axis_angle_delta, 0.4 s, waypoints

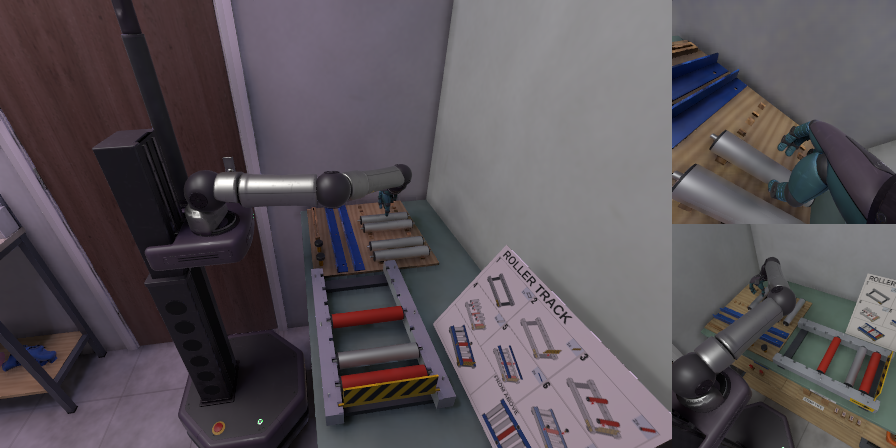R 654 265 74, 0 3 -100, 1 100 3, 43, tips 15 18 124, 24 76 126, 6 76 126, -10 40 66, -21 39 59. Base. Camera 325 -833 745, 9 83 -55, 99 -13 -3

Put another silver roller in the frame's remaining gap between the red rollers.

position: -0.2 0.0 -2.5; gripper: 4.1; thumb: 0.0 0.3 0.0; index: 0.0 -0.3 0.0; middle: 0.0 -0.3 0.0; ring: 0.0 0.0 0.0; little: 0.0 0.0 0.0
base: 0.0 0.0 0.0
